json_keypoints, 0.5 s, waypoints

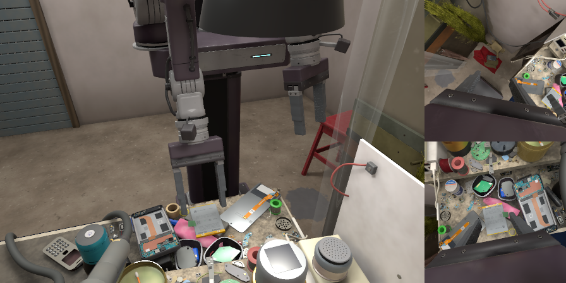R 465 -156 57, 40 0 -91, 1 -100 0, 75. L 380 135 168, 22 12 -97, 47 -88 0, 78. Camera 909 -226 504, -83 18 -53, 23 97 -4
{"right": {"points": [416.2, -156.0, 167.2, 464.4, -108.3, 57.2, 464.9, -203.7, 57.5]}, "left": {"points": [353.3, 120.5, 284.5, 402.4, 91.3, 168.1, 356.7, 178.0, 168.4]}}

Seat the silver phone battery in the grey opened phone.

{"right": {"points": [417.9, -154.1, 143.6, 464.7, -106.1, 33.2, 465.2, -201.5, 33.2]}, "left": {"points": [353.4, 120.0, 284.5, 402.5, 90.8, 168.1, 356.7, 177.5, 168.3]}}
